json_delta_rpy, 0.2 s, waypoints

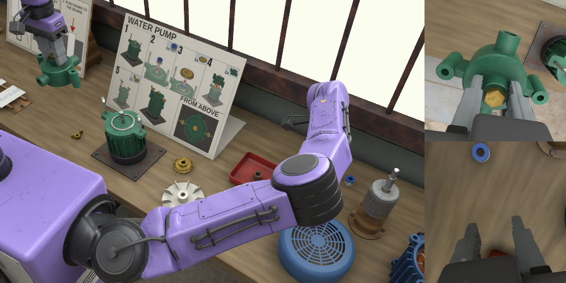R 580 -451 98, 7 -14 -99, -89 -45 0, 40. L 435 252 270, 0 0 -100, 0 -100 0, 31. Base. Camera -149 -490 863, 62 30 -72, 46 -89 2

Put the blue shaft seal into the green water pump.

{"right": {"position": {"x": 23.1, "y": -66.8, "z": -10.0}, "rotation": {"roll": -2.0, "pitch": -1.0, "yaw": -2.8}}, "left": {"position": {"x": -0.7, "y": -0.4, "z": 1.3}, "rotation": {"roll": -0.1, "pitch": 0.0, "yaw": -0.1}, "grip": 0.23}}
